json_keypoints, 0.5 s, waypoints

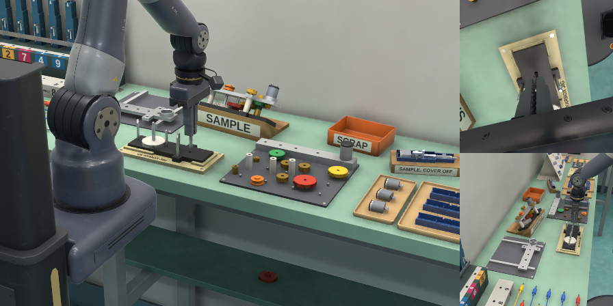R 383 -55 75, 0 0 -100, -100 0 0, 4. Base. Camera -1055 -851 782, 82 39 -42, 44 -90 1
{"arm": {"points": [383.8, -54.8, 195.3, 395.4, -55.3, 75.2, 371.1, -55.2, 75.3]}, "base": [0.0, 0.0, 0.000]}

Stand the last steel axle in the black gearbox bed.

{"arm": {"points": [384.8, -55.8, 195.0, 394.5, -56.2, 75.0, 374.1, -56.2, 75.1]}, "base": [0.1, 0.0, 0.000]}
